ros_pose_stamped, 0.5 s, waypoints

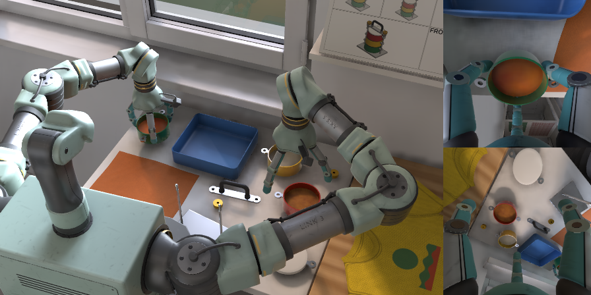R 438 -298 209, 0 0 -100, 0 100 0, 142, tips 0 -82 147, 71 41 147, -71 41 147. L 639 157 52, 0 0 -100, -90 -45 0, 89, tips 0 53 146, 46 -26 147, -45 -25 147. Base. Camera -486 -473 1205, 67 25 -70, 31 -95 -4
right_pose: {position: {x: 0.4380, y: -0.2979, z: 0.2086}, orientation: {x: 0.000, y: -1.000, z: 0.000, w: 0.002}}
right_gripper: {position: 0.1421}
right_thumb: {thumb_x: 0.0000, thumb_y: -0.0818, thumb_z: 0.1467}
right_index: {index_x: 0.0707, index_y: 0.0408, index_z: 0.1467}
right_middle: {middle_x: -0.0707, middle_y: 0.0408, middle_z: 0.1467}
left_pose: {position: {x: 0.6390, y: 0.1573, z: 0.0521}, orientation: {x: 0.850, y: -0.526, z: 0.001, w: 0.000}}
left_gripper: {position: 0.0894}
left_thumb: {thumb_x: 0.0000, thumb_y: 0.0533, thumb_z: 0.1462}
left_index: {index_x: 0.0462, index_y: -0.0258, index_z: 0.1466}
left_middle: {middle_x: -0.0452, middle_y: -0.0254, middle_z: 0.1466}
base: {forward: 0.0000, left: 0.0000, turn_left: 0.000}

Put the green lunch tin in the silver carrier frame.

right_pose: {position: {x: 0.4370, y: -0.2981, z: 0.2090}, orientation: {x: 0.000, y: -1.000, z: 0.000, w: 0.001}}
left_pose: {position: {x: 0.4981, y: 0.0561, z: 0.1695}, orientation: {x: 0.967, y: -0.254, z: 0.002, w: 0.000}}
left_gripper: {position: 0.0748}
left_thumb: {thumb_x: 0.0000, thumb_y: 0.0368, thumb_z: 0.1444}
left_index: {index_x: 0.0235, index_y: -0.0130, index_z: 0.1426}
left_middle: {middle_x: -0.0224, middle_y: -0.0135, middle_z: 0.1426}
base: {forward: 0.0001, left: 0.0000, turn_left: 0.000}
